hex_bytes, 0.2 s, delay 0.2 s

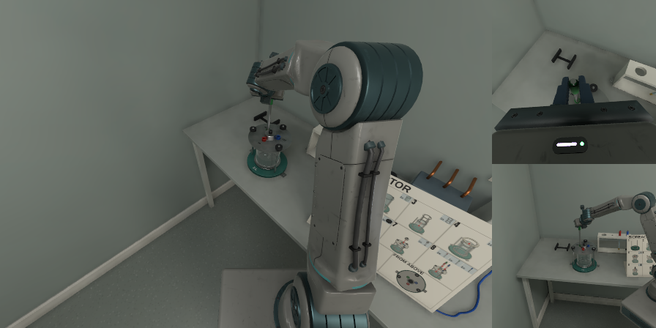R 97 401 711, 24 65 72, 95 0 -31, 17. Base. Camera 734, 0 74 67, 100 0 0

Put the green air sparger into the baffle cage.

77E7FF872800800800E89800800800
